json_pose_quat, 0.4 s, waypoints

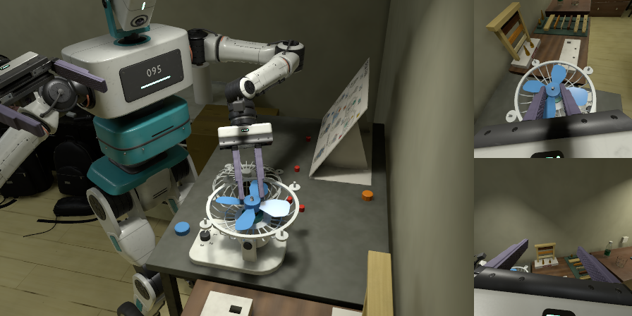R 414 -350 501, 96 22 -15, 20 -97 -14, 128. L 531 -44 181, 51 -46 -73, -67 -74 0, 36. Base. Camera 1047 -591 773, -60 59 -54, 73 68 -6
{"right": {"position": [0.414, -0.350, 0.501], "rotation": [0.118, -0.758, -0.032, -0.641], "gripper": 0.128}, "left": {"position": [0.531, -0.044, 0.181], "rotation": [0.133, 0.868, -0.332, 0.346], "gripper": 0.036}, "base": [0.000, 0.000, 0.000]}

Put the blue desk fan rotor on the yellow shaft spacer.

{"left": {"position": [0.531, -0.044, 0.177], "rotation": [0.133, 0.867, -0.332, 0.348], "gripper": 0.026}}
